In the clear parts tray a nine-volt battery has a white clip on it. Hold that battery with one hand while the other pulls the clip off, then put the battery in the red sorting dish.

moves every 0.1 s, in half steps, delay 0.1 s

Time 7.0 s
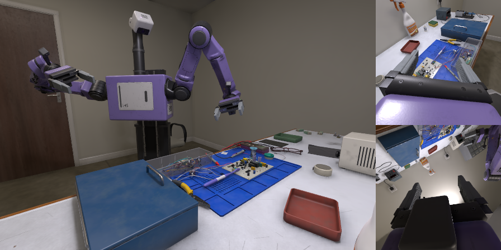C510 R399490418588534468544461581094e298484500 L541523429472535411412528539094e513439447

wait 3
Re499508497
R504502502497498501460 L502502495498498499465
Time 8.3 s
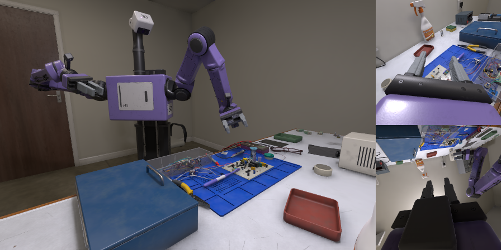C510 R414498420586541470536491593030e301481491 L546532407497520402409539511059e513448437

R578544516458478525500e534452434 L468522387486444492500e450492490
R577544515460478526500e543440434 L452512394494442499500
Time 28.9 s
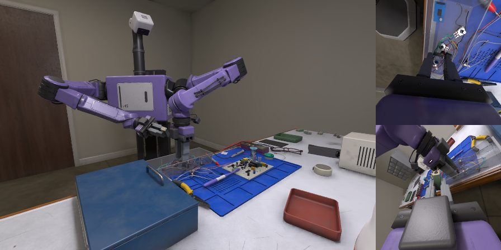C510 R474541430584515447450560438016e358493435 L493561409499600500559500419030e554473457

R503500499 L510392511508472517500e546584558
R515504491500502500500 L513398519510468522500e542610557
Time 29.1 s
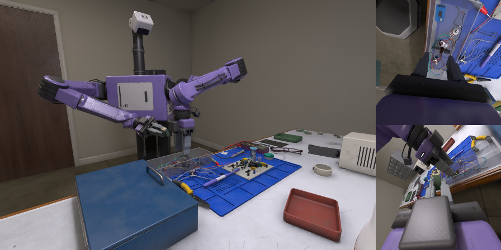C510 R474541430584515447450560438016e358493435 L493553409498600501562502422044e556474460

R532506482500506500500 L512408521512466523500e532606545
R554508468500510500500 L511430518510472518500
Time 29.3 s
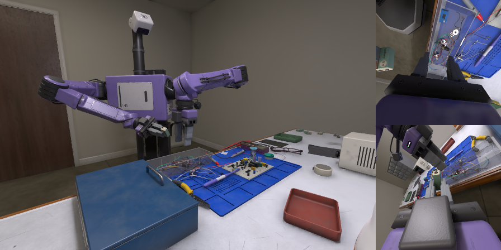C510 R474541430584515447450560438016e358493435 L494545410492600502568507427044e560483466

R571512455500514500500 L509450513508480512500
R583514448500514500500 L506472507504488506500
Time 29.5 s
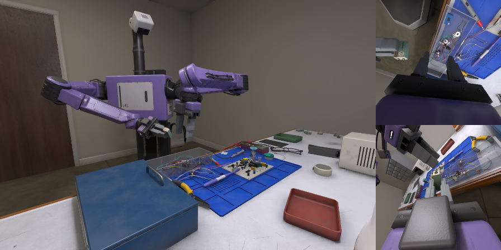C510 R478541428582515445449560439016e362494434 L495538412485599504574514434044e562491469

R584514446500514500500 L503486503503494503500
R571512455500512500500 L501494503
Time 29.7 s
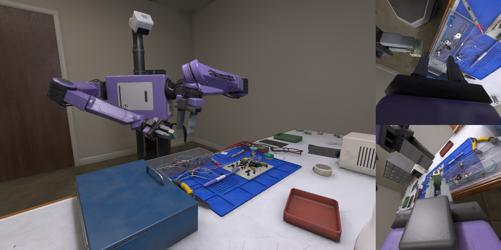C510 R484543424580515442446560441016e369496434 L495535413483598505576516437044e562493470

R553508467500510500500
R531506481
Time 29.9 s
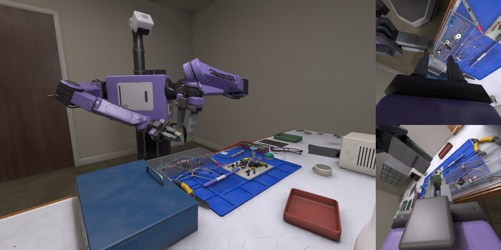C510 R491544420578515439444560443016e376498434 L496534413482598505577517438044e562494470

R518502490
hold
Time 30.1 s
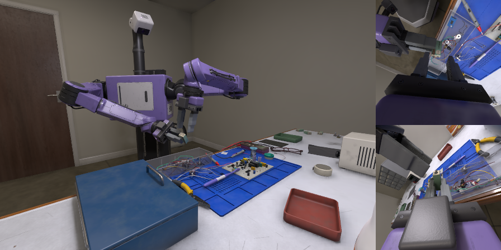C510 R495544418577515437443560444016e379499435 L496534413482598505577517438044e562494470

R503500499
hold
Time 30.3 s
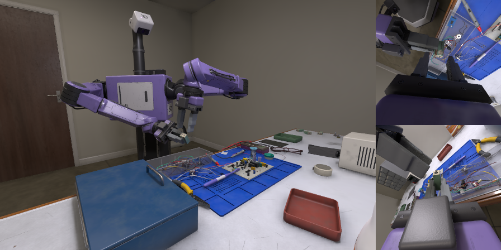C510 R495544417576515437443560445016e380499435 L496534413482598505577517438044e562494470

hold
L497510501
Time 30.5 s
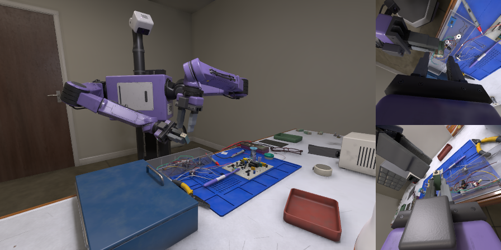C510 R496545417576515437443560445016e380499435 L496534413482598505577517438044e562494470

L496520500
L495528502
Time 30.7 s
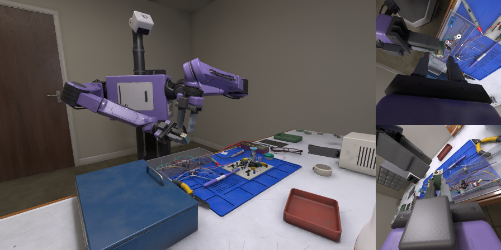C510 R496545417576515437443560445016e380499435 L496534413482598505577517438044e562494470

L495528502499498502500
L496520500
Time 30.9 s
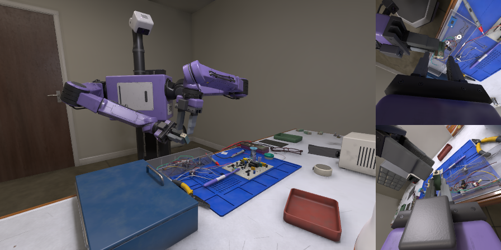C510 R496545417576515437443560445016e380499435 L495537413482598506577517438044e562494470

hold
hold
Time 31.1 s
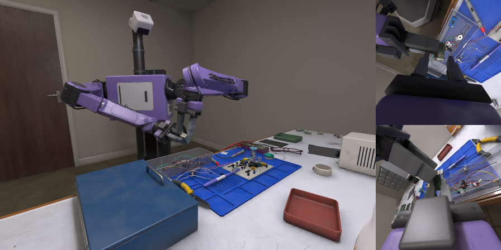C510 R496545417576515437443560445016e380499435 L495539413482598505577518439044e563495471

L500500500500500500460
L499500502500500500460
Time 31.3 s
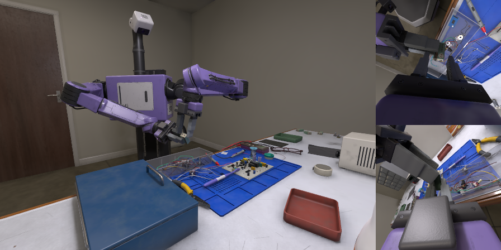C510 R496545417576515437443560445016e380499435 L495539413481598505577518439044e563495471

L499500502500500500460
L499500502500500500490
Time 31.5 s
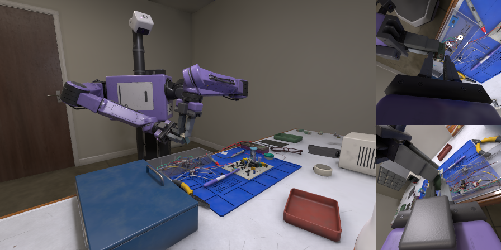C510 R495545417576515437443560445016e380499435 L495539413481598505577518439025e563496471

L500500500500500500490
L500500500500500500490
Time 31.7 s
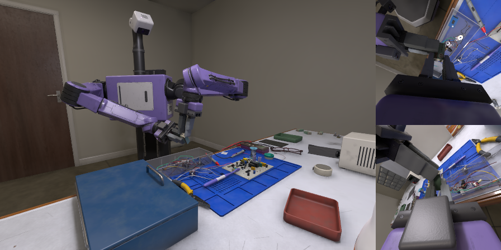C510 R495545417576515437443560445016e380499435 L495539413481598505577518439024e563496471

hold
hold
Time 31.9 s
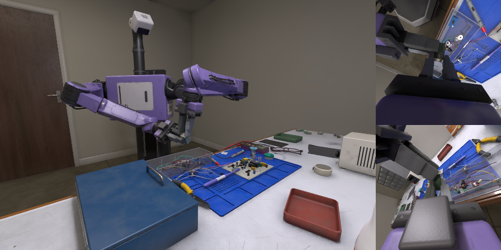C510 R495545417576515437443560445016e380499435 L495539413481598505577518439024e563496471

hold
hold
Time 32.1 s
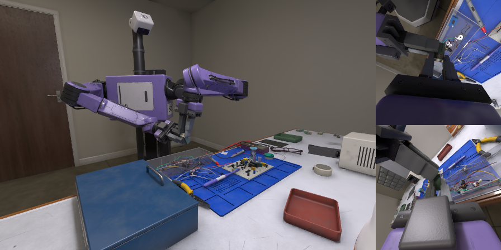C510 R496545417576515437443560445016e380499435 L495539413481598505577518439024e563496471

hold
hold
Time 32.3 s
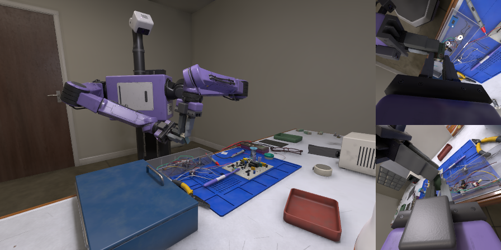C510 R496545417576515437443560445016e380499435 L495539413481598505577518439024e563496471

hold
R500500500500500500516
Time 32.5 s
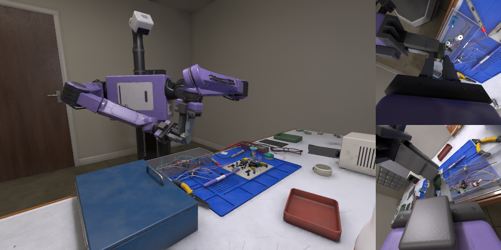C510 R496545417576515437443560445016e380499435 L495539413481598505577518439024e563496471

hold
hold
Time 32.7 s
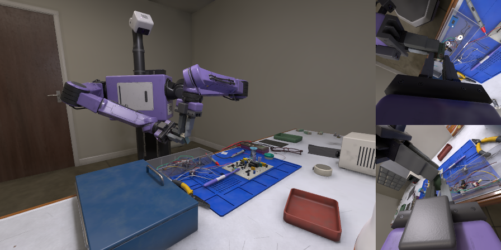C510 R496545417576515437443560445017e380499435 L495539413481598505577518439024e563496471

R500500500
hold
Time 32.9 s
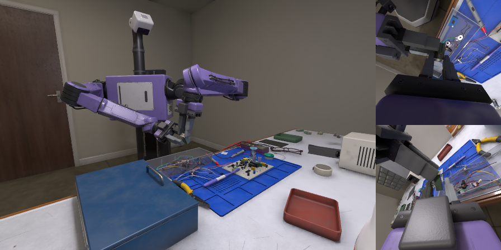C510 R496545417576515437443560445032e380499435 L495539413481598505577518439024e563496471

hold
hold
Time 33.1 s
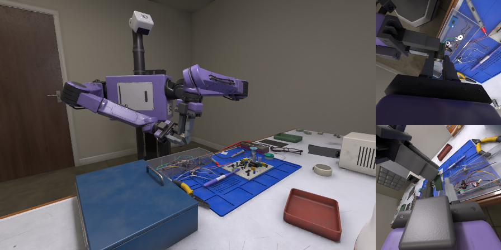C510 R496545417576515437443560445032e380499435 L495539413481598505577518439024e563496471

hold
R497498501 L501498498
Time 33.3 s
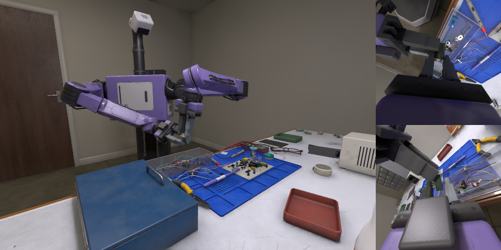C510 R496545417576515437443560445032e380499435 L495539413481598505577518439024e563496471

R486496511 L511498490499504497500
R472494522 L528500478501508494500
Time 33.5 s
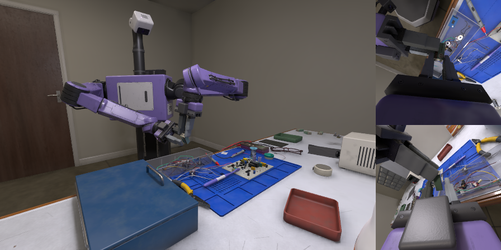C510 R496545417576515437443560445032e380499435 L495539413481598505577518439024e563496471

R447486539500498500500 L552502458499516488500
R426476552500494500500 L574506439499526482500e495462478
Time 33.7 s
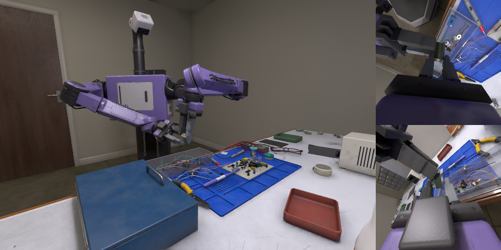C510 R495544418576515437443560445032e379498435 L496539412482598505577517438024e562495470

R411464556500486500500 L590512424497540472500e488446468
R410458553500482500500 L595520418496552465500
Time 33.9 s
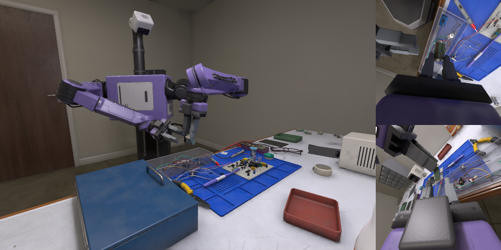C510 R491543421577515438443560444032e375496434 L500540409485599506574515435024e562492469

R424460542501480498500 L596524416495560458500
R444468531501484498500 L594526415495564458500
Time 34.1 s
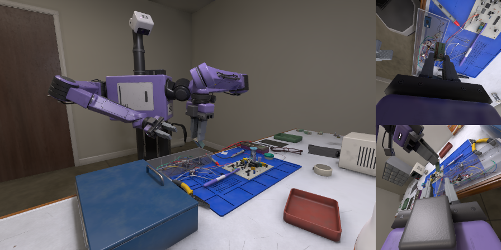C510 R483541426579516441445560442032e367492434 L507541403492599507568510427024e561487466

R468482518 L594526415494564455500
L593524413496566456500
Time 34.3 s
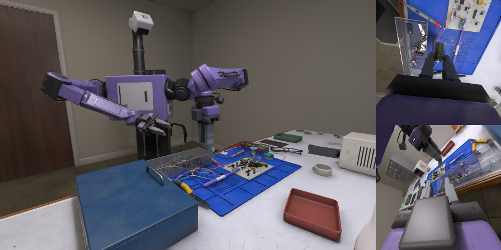C510 R476537429583515446449561439032e360489435 L517543395508600505551500414024e559482462

R497498503 L593524413494566455500
L591522412496566456500
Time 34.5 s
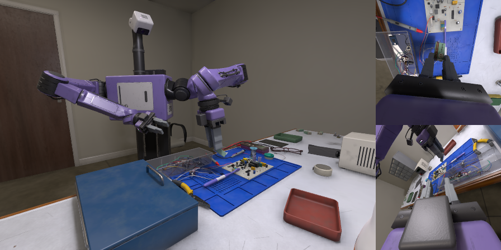C510 R474536430584515447450561438032e358488435 L522545390517599503540496408024e556478458

L590522414493564457500
L588522413495564458500
